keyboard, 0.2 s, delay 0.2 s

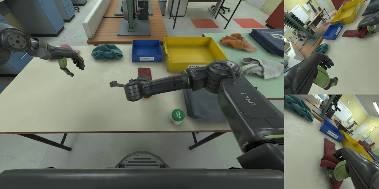R -1 494 402, 7 97 24, 29 -25 92, 23, tips 16 33 122, 21 71 125, 4 73 124, -13 72 122, -28 73 109. L -312 361 401, -1 100 0, -53 0 -85, 40, tips 15 -20 124, 21 -74 125, 4 -74 125, -13 -75 122, -27 -77 109. Base. Head 0 54. Camera 514, 0 81 59, 100 0 0

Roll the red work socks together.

R> d1 x20 thumb -1 2 1 index 0 -2 0 middle 0 -2 0 ring 0 -2 0 little 0 -2 0
